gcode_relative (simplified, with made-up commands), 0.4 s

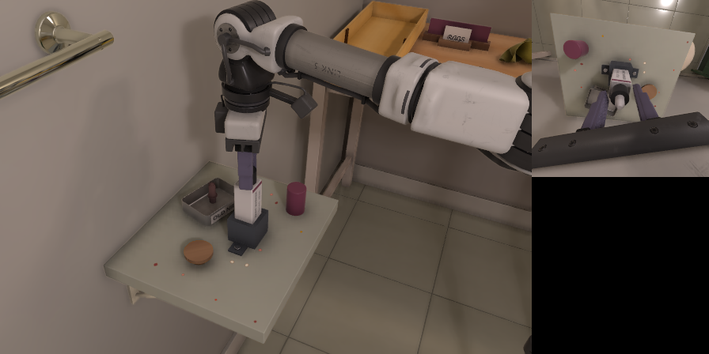R 704 -493 137, 0 1 -100, 63 78 0, 40. Camera 1015 13 571, -45 -66 -60, -83 55 2

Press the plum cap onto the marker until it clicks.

G91 G1 X-19.0 Y2.0 Z26.3 A-4.4 B-4.0 C-1.1 S56.4
